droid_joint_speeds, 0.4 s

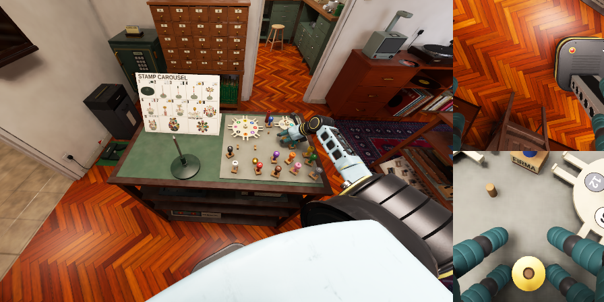R joints -6 46 19 80 62 -59 58, 483 -549 33, 57 6 -82, 12 -99 1, 31, tips 19 -24 130, 19 23 130, -19 23 130, -19 -23 130. L joints 37 130 -21 113 -53 97 -85, 292 449 399, 0 0 -100, 0 -100 0, 112, tips 19 66 131, 19 -66 131, -19 -66 131, -19 66 131. Torso joints 750. Base. Head -26 52. Camera 119 -33 622, 55 -27 -79, -44 -90 0

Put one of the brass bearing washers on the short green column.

[0.00, 0.00, 0.00, 0.00, 0.00, 0.00, 0.00, 0.79, 0.000, 0.004, 0.003, 0.000, 0.003, 0.003, 0.000, 0.006, 0.003, 0.000, -0.010, 0.003, 0.00, 0.00, 0.00, 0.00, 0.00, 0.00, 0.00, 0.00, 0.000, 0.000, 0.000, 0.000, 0.000, 0.000, 0.000, 0.000, 0.000, 0.000, 0.000, 0.000, 0.000, 0.000, 0.000, 0.000, 0.00, 0.00]
